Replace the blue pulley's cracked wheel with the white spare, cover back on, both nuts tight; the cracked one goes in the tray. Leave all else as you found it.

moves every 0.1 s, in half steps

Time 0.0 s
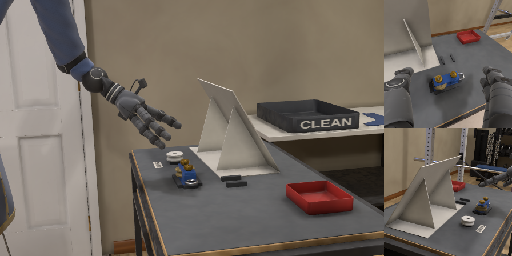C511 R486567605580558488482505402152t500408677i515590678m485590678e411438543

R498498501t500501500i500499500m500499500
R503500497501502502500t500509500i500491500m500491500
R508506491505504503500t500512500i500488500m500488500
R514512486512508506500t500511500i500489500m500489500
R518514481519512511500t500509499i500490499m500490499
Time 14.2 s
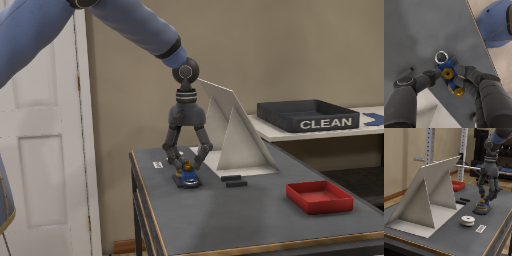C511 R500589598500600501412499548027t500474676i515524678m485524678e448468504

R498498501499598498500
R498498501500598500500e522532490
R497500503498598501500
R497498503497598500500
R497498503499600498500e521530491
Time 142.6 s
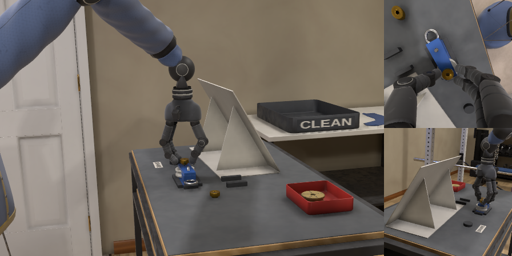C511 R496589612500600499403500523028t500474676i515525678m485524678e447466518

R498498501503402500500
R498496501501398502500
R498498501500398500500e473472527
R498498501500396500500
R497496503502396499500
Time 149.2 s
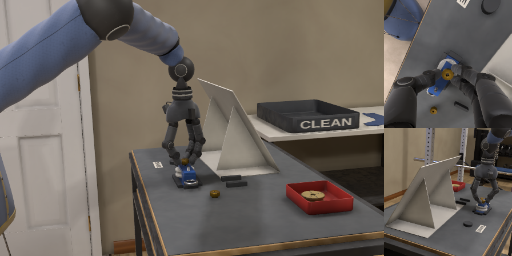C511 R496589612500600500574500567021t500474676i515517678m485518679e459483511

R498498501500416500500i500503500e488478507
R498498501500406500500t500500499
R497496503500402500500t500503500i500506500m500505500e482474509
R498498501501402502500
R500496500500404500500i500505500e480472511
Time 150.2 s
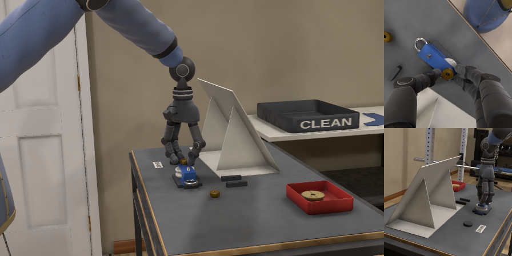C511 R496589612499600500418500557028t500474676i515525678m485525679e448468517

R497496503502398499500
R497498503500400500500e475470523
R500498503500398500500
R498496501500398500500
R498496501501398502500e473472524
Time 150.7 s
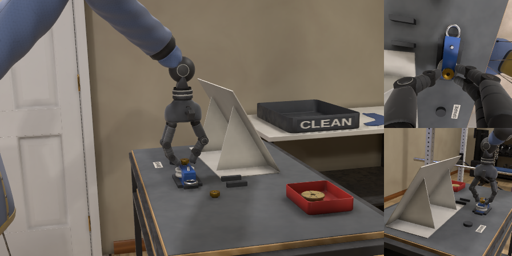C511 R496589612500600500407500464028t500474676i515525678m485525679e441459523

R498498501501400502500
R498498501502398499500
R498498501502394499500e467474529
R497498500500394500500
R497496503501394502500
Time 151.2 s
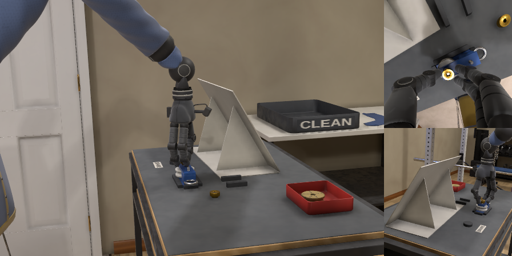C511 R496589612500600499478499402028t500474676i515525678m485525679e431451532

R498496501501392502500e469478535
R498498501502394499500
R497498503502394499500
R498496501501394502500e470484542
R500498500501394502500
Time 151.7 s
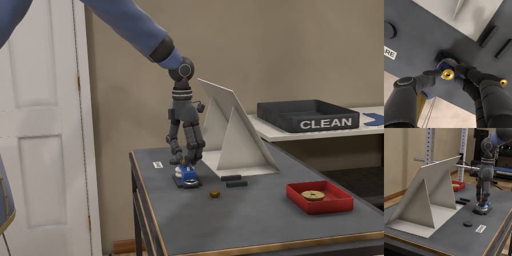C511 R496589612500600500571500430028t500474676i515525678m485525679e422445542

R498498501500398500500
R498498501500434500500
R498496501500474500500
hold
hold
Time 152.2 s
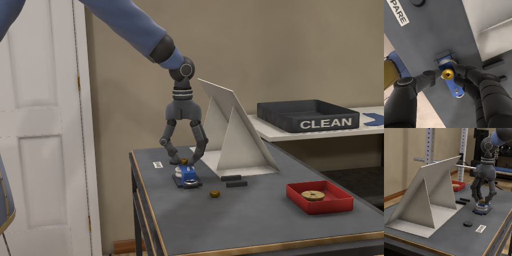C511 R497589612500600500596500473028t500474676i515525678m485525679e417442548

Rt500503500i500496500m500495499
R497498503500502500500t500505500i500495500m500494499e516506487
Rt500500501i500495500
Rt500499500i500495500m500495500
Ri500495500m500496500
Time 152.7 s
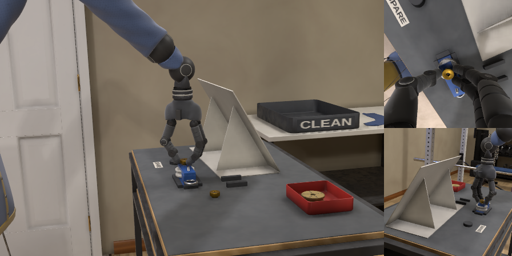C511 R496589612500600500596500472022t500475677i515520678m485519678e418443547

R498498501500502500500i500495500m500496500
R498498501500504500500i500495500m500499500
R497498503500506500500t500502499i500499499
R497498503500510500500t500506498i500497498m500497499
R497498503499522498500t500509497i500495497m500494498
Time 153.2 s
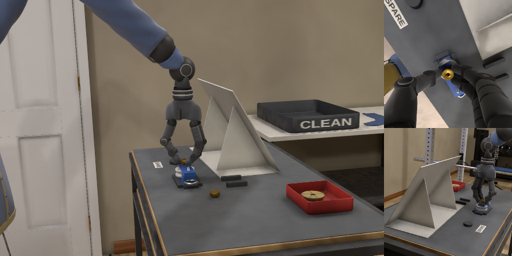C511 R496589612500600500595500467019t500475676i515517678m485518678e419443546

R498498501499556498500t500509497i500493497m500493497
R498498501500590500500t500508498
R498498501500604500500
R498498501499606498500i500494498e538524464
R497498503499608498500
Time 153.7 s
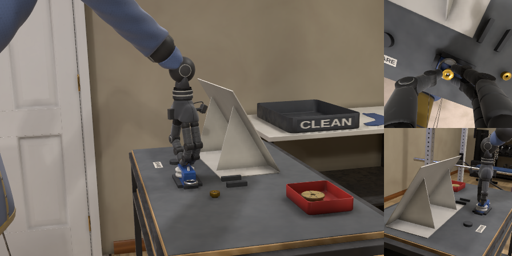C511 R497589612500600500543500410017t500476676i515515677m485516677e427447536

R497498503499606498500
R497498503500608500500e537530470
R497498503500606500500
R497498503497604500500
R497498503497602500500
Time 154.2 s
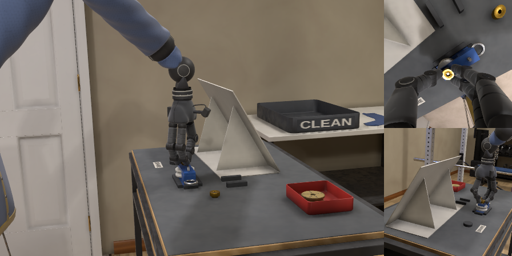C511 R497589612500600500447500415017t500477676i515516677m485517677e436455526

R497498503500602500500e534532478
R497498503500602500500
R497498503497602500500
R498498504497602500500
R498498504500602500500e532536482
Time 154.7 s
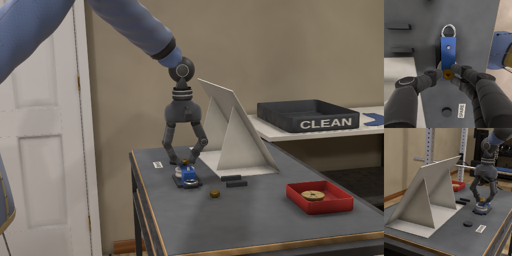C511 R496589612500600500400500495017t500477676i515516678m485517677e445463520

R498498504500602500500
R497498503500602500500
R497498503499602498500e527536489
R497498503497602500500
R498498504498598501500e525532493
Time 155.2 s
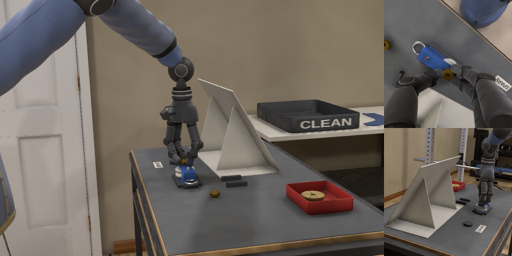C511 R496589612500600500439500579017t500477676i515516677m485517677e452472515

R498498504500598500500
R497498503500598500500e522532490
R497496503500596500500
R497498503499598498500
R498498501499598498500e519532495
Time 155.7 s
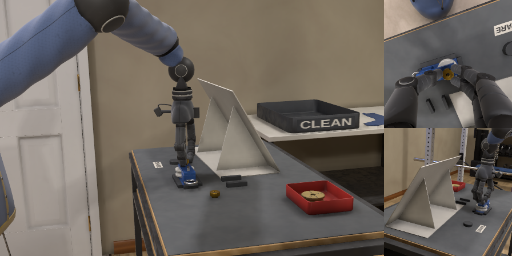C511 R496589612500600500526500596016t500477676i515515677m485517677e457481512

R498498501500596500500
R498496501500596500500e516528495
R498498501500568500500
R497498503500528500500
hold
